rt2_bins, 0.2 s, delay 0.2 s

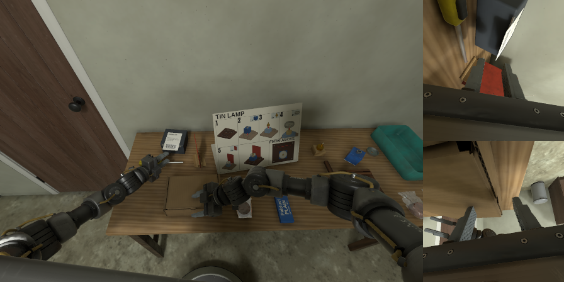R 393 98 94, -3 69 -72, -98 -15 -11, 63. L 606 273 85, 85 -42 -31, 34 0 94, 30. Base. Head 6 50. Camera 126 8 810, 64 7 -77, 10 -99 0

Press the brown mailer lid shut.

0 129 127 137 128 128 128 110 128 128 128 128 128 128 185 128 128 128 128 128
